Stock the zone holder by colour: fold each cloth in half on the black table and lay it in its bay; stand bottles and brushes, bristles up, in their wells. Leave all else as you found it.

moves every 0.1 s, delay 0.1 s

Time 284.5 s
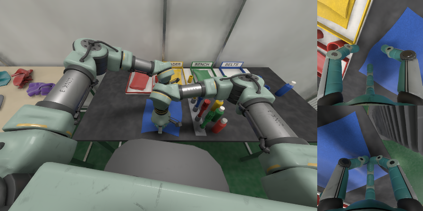C552 R504631312499600491410496457001t500488644i506503642m495504642e574563316 L509629369502597526583513446062t500539647i534481647m466480646e446545333 E508552

hold
L500503499498500500500
L501507500496501500500
L502511501495501500500
L502511501494501501500
L501510500
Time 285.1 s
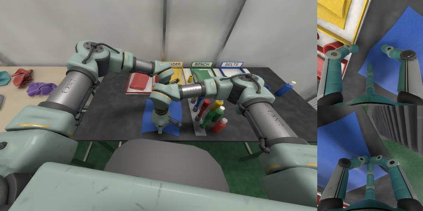C552 R504631312499600491410496457001t500488644i506503642m495504642e574563316 L509632370502598521582510444062t500539647i534481647m466480646e448547333 E508552

L501509499
L500508499
L500507499
L500506499
L500504499t500498500i498501500m502501500
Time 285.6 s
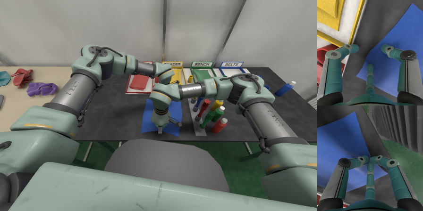C552 R504631312499600491410496457001t500488644i506503642m495504642e574564316 L510636370501598519582510444062t500539647i534481647m466480646e449550333 E508552

L499503498t500494499i492504499m507504499
Lt500487497i484509495m515509496
L499502498t500479493i476514490m524515491
L499502498t500477492i476514489m526516489
Lt500485495i486509494m516510493
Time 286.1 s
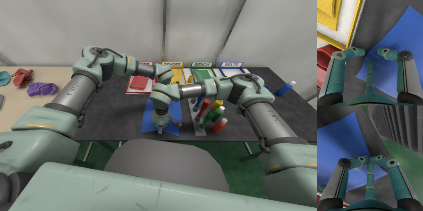C552 R504631312499600491410496457001t500488644i506503642m495504642e574564316 L510637370501598519582510444016t500519641i511493639m487492639e449551333 E508552

L500499497t500495500i496502500m505503499
L500499497t500503503i505497504m497498504
L500499497t500508505i512493507m490494507
L499499497t500511505i516491508m485492508
L499499497t500506503i512493507m488494506
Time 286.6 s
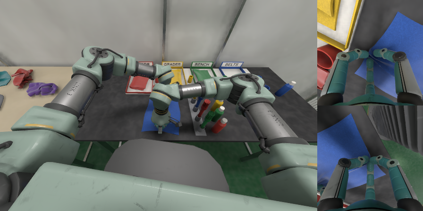C552 R504631312499600491410496457001t500488644i506503642m495504642e574563316 L510637369501598519582510444022t500520644i516491643m484490644e449551333 E508552

L499500496t500540504i497501500m503502500
Lt500522503i474514492m523514493
L501502495t500505498i462522487m535520489
L503503494t500494497i468519488m531518488
L502503494t500489495i467516480m533515480
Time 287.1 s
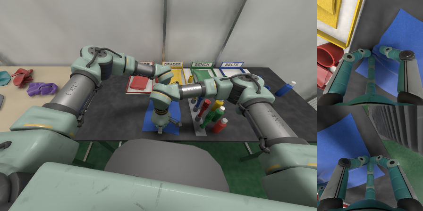C552 R504631312499600491410496457001t500488644i506503642m495504642e574564316 L509637369502598519583510444016t500531644i508502648m493502647e449550333 E508552

Lt500492498i470511481m529510482
L502502496t500498500i479504488m519504489
L501502495t500501501i481502490m516502491
Lt500502501i483502491m514501493
L501502495t500501500i481503489m516502491
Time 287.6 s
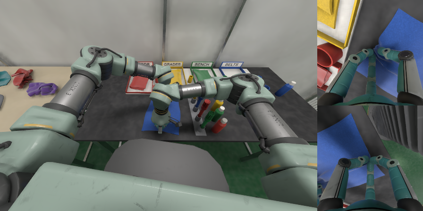C552 R504631312499600491410496457001t500488644i506503642m495504642e574564316 L509637368502598520582510444013t500529644i507504648m497505646e448550333 E508552

L501502494t500495498i473507482m522506485
Lt500490497i468510477m526509480
Lt500489496i467511475m528510478
L501502495m528510478
L501503494t500491496
hold
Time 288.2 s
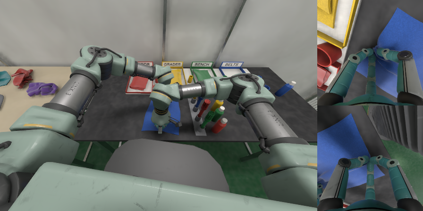C552 R504631312499600491410496457001t500488644i506503642m495504642e574564316 L509637368502598520582510444011t500526643i507505648m498505646e448550333 E508552

L501503494
L501503494t500491497
hold
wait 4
L501501494
L501499494
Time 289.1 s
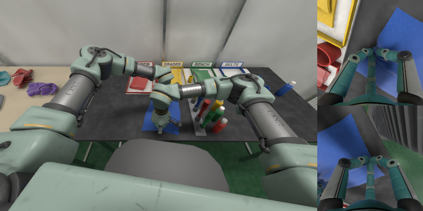C552 R504631312499600491410496457001t500488644i506503642m495504642e574564315 L509637367502598520583510444010t500525643i507505648m498505646e448550333 E508552

L501497495
L501494496
L501492497
L501490497i466510475
L501489498
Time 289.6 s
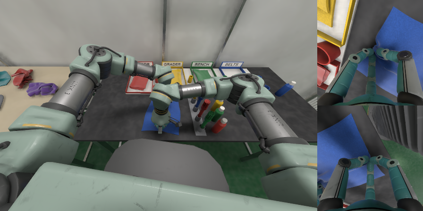C552 R504631312499600491410496457001t500488644i506503642m495504642e574563316 L509635366501598519582510444011t500526643i507506648m498505646e448549333 E508552

L501489498
L501490499
L501491499
L500492499
L500493498
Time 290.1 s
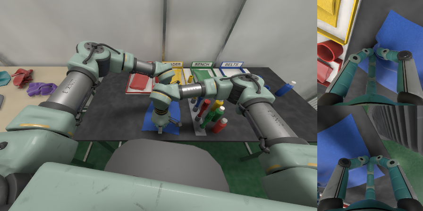C552 R504631312499600491410496457001t500488644i506503642m495504642e574563316 L510632366501598519582510444011t500526643i507506648m498505646e447546333 E508552

hold
hold
L500498499
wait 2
R501494499 L500494499
R501489499500499500500 L499489499500499500500
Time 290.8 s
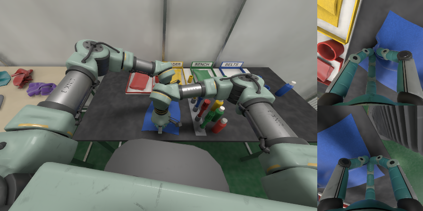C552 R504631312499600491410496457001t500488644i506503642m495504642e574563316 L510631366501598519582510444011t500526643i507506648m498505646e447545333 E508552

R500484499 L497484499500498500500
R500481498500498500500 L496481499
R499479498500497500500 L495478499500498500500
R499477499 L494477499500497500500
R498477499500497500500 L493477498500497500500
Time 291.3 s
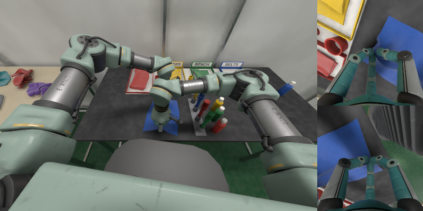C552 R504624312499600491411495454001t500488644i506503642m495504642e574558316 L508624366501598519584510446011t500526643i507506648m498505646e445541332 E508552

R498478499500497500500 L493478499500497500500
R497479498500497500500 L492478499500497500500
R495479498500497500500 L490479498500497500500
R493479498500497500500 L486479498500496500500
R490479498500496500500 L483479498500496500500
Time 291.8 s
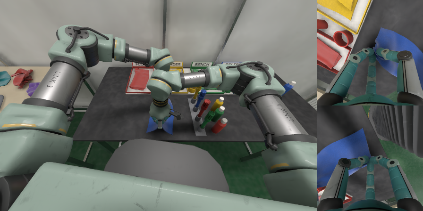C552 R502616312500600491413495451001t500488644i506503642m495504642e572552317 L504616366500598519586510450011t500526643i507506648m498505646e441535331 E508552

R488479498500496500500 L481479498500496500500
R486479498500496500500 L479479498500496500500
R486479498500496500500 L478479498500496500500
R485480498500496500500 L478480498500496500500
R486482498500496500500 L479482498500496500500
